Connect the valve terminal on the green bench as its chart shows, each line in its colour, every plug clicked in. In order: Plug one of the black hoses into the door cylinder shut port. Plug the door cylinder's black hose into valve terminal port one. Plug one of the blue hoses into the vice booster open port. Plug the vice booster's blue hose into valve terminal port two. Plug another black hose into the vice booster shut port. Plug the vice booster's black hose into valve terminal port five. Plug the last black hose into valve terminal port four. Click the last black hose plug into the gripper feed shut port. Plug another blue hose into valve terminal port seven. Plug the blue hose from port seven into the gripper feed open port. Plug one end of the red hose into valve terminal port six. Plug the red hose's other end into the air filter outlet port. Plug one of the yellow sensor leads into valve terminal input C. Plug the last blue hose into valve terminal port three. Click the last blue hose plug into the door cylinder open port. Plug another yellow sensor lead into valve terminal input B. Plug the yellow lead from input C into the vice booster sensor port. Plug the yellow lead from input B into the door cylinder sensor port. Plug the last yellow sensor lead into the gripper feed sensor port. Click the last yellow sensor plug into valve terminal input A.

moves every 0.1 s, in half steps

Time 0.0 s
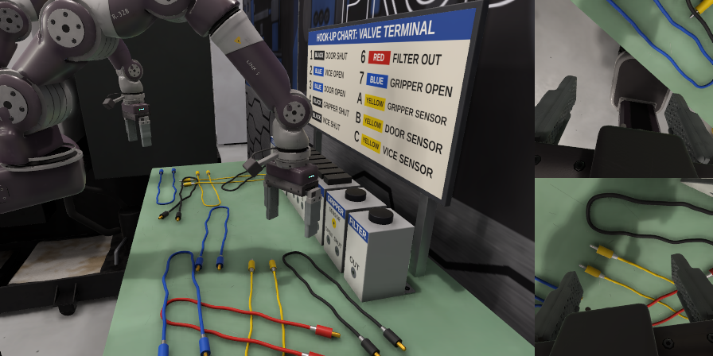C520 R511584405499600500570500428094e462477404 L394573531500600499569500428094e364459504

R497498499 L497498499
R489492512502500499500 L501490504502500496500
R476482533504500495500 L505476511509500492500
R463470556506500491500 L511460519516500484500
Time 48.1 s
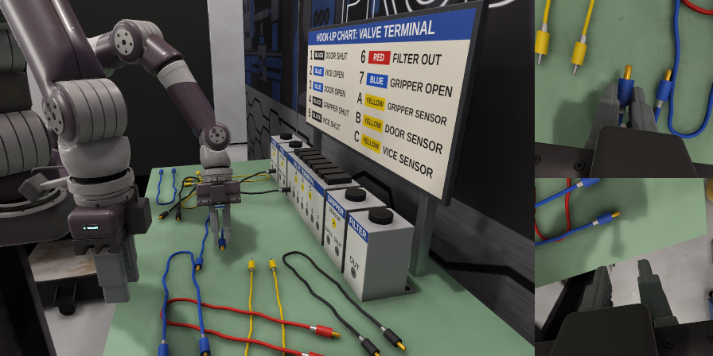C520 R452574344500600500507500400030e415464373 L474597415507590458401501486014e427493459

L514436582501462502500
L518452594501458502500
L518460599503456501500
L519468603503454501500
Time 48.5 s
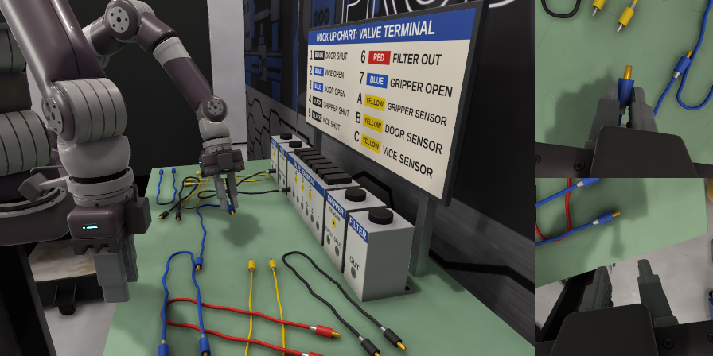C520 R452574344500600500507500400030e415464372 L478586433518591462409500458014e422483469

L518474606503454501500
L518482609501454502500
L518488609501452502500
L519494610503452501500
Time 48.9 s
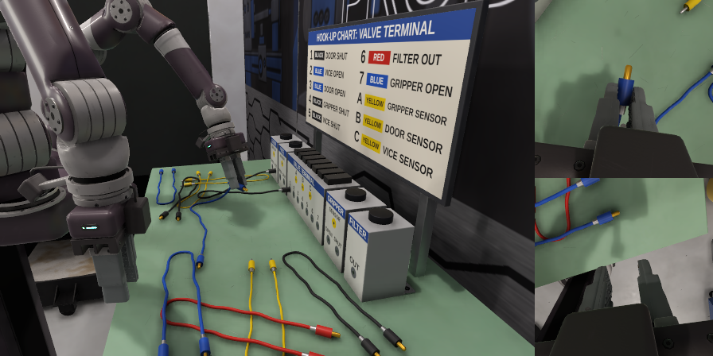C520 R452574344500600500507500400030e415464372 L483582455529591470428500430014e419478478

L517498611503452501500
L517500611502452499500
L517502611502452499500
L517508611501452502500
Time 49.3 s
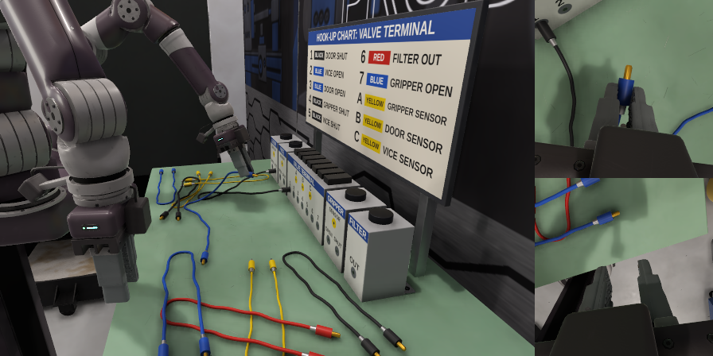C520 R452574344500600500507500400030e415464372 L487582478537591482456500410014e419478487

L516514610501452502500
L515520608502452499500
L517524607502452499500
L517530607500454500500
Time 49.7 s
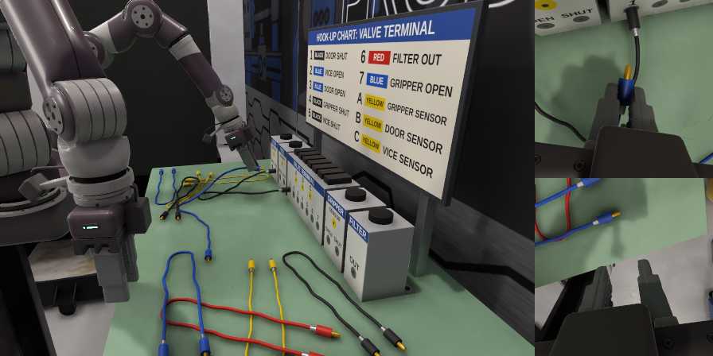C520 R452574344500600500507500400030e415464372 L491586500540591495488500401014e423481495

L518536601500456500500
L526548589502460499500
L532558570502466499500
L529556543502476499500
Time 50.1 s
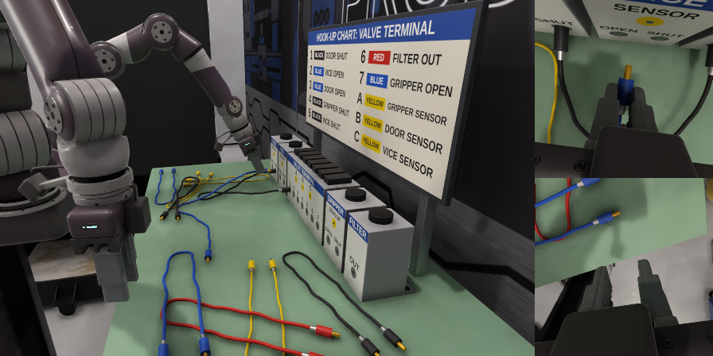C520 R452574344500600500507500400030e415464372 L497597518539592506517500401014e431490503

L523544520502488499500
L512522507
L501506502500498500500
hold
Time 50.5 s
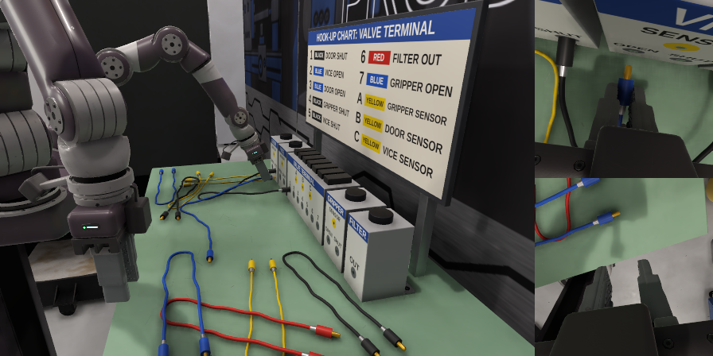C520 R452574344500600500507500400030e415464372 L500603521539592509522500403014e434496504

hold
L504496499
L510494501
L508494502
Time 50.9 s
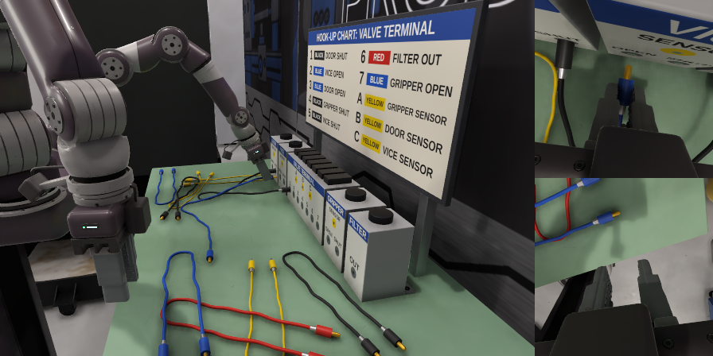C520 R452574344500600500507500400030e415464372 L501602521538592509522500403014e435496504

L506496501
L507498503
L509498503
L512498504
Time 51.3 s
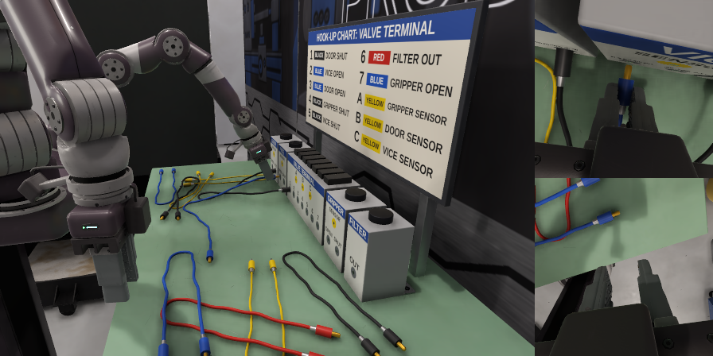C520 R452574344500600500507500400030e415464372 L503602521538592509523500403014e436497504

L512498504
L507498503
L504496502501500497500
hold
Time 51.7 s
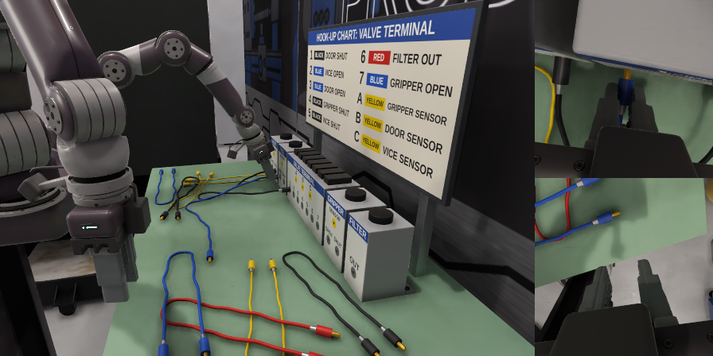C520 R452574344500600500507500400030e415464372 L505602522538592509522500403014e436499504

hold
L513498505
L522498507
L522498507
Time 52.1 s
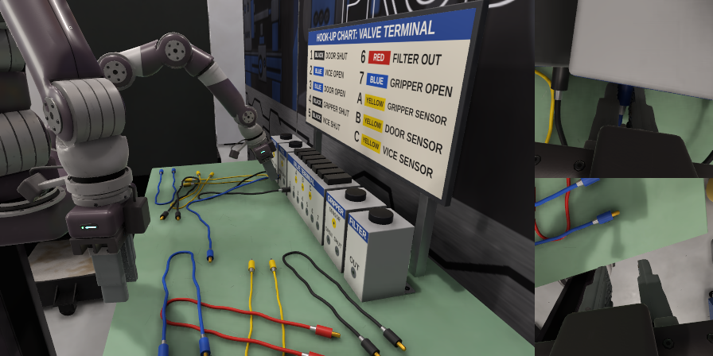C520 R451574344500600500507500400030e415464372 L506602522537592509522500402014e437500504

L519496507
L516496506
hold
hold
L502496503
